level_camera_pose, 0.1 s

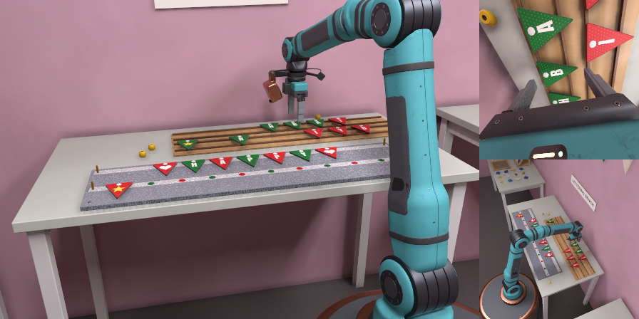R 184 440 1489, 0 100 0, 20 0 -98, 93. Camera 499, -1 38 93, 100 3 0
R546610622500600500520500402093

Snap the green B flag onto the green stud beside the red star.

R546615622
